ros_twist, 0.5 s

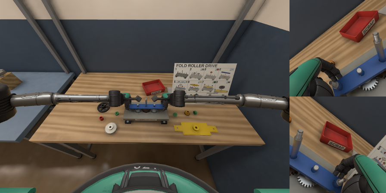R 464 -124 91, 0 5 -100, 100 0 0, 31, tips 15 23 124, 24 69 125, 6 69 125, -10 40 60, -21 40 55. L 467 107 89, 0 -4 -100, -100 1 0, 31, tips 15 -24 124, 23 -70 126, 6 -70 125, -10 -40 60, -21 -40 55. Base. Head 0 47. Camera 91 0 605, 66 0 -75, 0 -100 0

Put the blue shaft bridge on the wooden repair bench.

right_twist: {linear: {x: 0.001, y: -0.002, z: 0.108}, angular: {x: 0.00, y: 0.00, z: 0.00}}
right_gripper: {position: 0.016}
right_thumb: {thumb_x: 0.000, thumb_y: 0.000, thumb_z: 0.000}
right_index: {index_x: 0.000, index_y: 0.000, index_z: 0.000}
right_middle: {middle_x: 0.000, middle_y: 0.000, middle_z: 0.000}
right_ring: {ring_x: 0.000, ring_y: 0.003, ring_z: -0.005}
right_little: {little_x: -0.001, little_y: 0.004, little_z: -0.007}
left_twist: {linear: {x: 0.000, y: 0.000, z: 0.106}, angular: {x: 0.00, y: 0.00, z: 0.00}}
left_gripper: {position: 0.016}
left_thumb: {thumb_x: 0.000, thumb_y: 0.000, thumb_z: 0.000}
left_index: {index_x: 0.000, index_y: 0.000, index_z: 0.000}
left_middle: {middle_x: 0.000, middle_y: 0.000, middle_z: 0.000}
left_ring: {ring_x: 0.000, ring_y: 0.000, ring_z: -0.002}
left_little: {little_x: -0.001, little_y: -0.003, little_z: -0.005}
cmd_vel: {linear: {x: 0.000, y: 0.000}, angular: {z: 0.000}}
head: {pan: 0.00, tilt: 0.00}
